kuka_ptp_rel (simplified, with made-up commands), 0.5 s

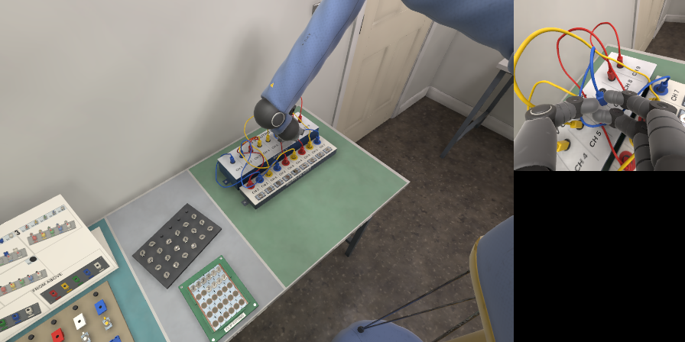R joints 97 58 -142 107 -78 -44 -15, 585 -707 128, 11 -71 -70, -95 13 -29, 0, tips 0 -12 160, 15 16 162, -15 0 157. Torso joints 888. Base. Camera 494 119 921, 15 -60 -79, -98 -20 -4

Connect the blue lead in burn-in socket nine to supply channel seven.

PTP_REL {A1 -6.29, A2 5.71, A3 9.35, A4 -4.23, A5 1.91, A6 -3.86, A7 -9.57}
SET_index({index_x 0.0, index_y 2.3, index_z 2.1})
SET_torso({t1 -1.3})
